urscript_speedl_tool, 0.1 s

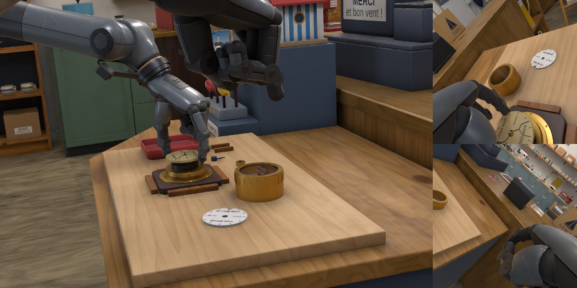R 7 110 523, 7 100 5, 81 -8 59, 0, tips 35 77 95, 30 110 120, 6 40 65, -13 38 60. L -73 280 1000, 1 100 0, -90 1 44, 39, tips 16 -8 124, 27 -84 125, 6 -44 64, -13 -41 58. Camera 1195, -2 26 96, 100 7 0

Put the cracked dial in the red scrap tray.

speedl(in_tool([0.000, 0.000, 0.000, 0.00, 0.00, 0.00]), a=5) # right
rq_move(255) # right
set_thumb([0.000, 0.000, 0.000]) # right
set_index([0.000, 0.000, 0.000]) # right
set_middle([0.000, 0.000, 0.000]) # right
set_ring([0.000, 0.000, 0.000]) # right
speedl(in_tool([-0.003, -0.002, -0.059, 0.00, 0.00, 0.00]), a=5) # left
rq_move(191) # left
set_thumb([0.000, 0.000, 0.000]) # left
set_index([0.000, 0.000, 0.000]) # left
set_middle([0.000, 0.000, 0.000]) # left
set_ring([0.000, 0.000, 0.000]) # left
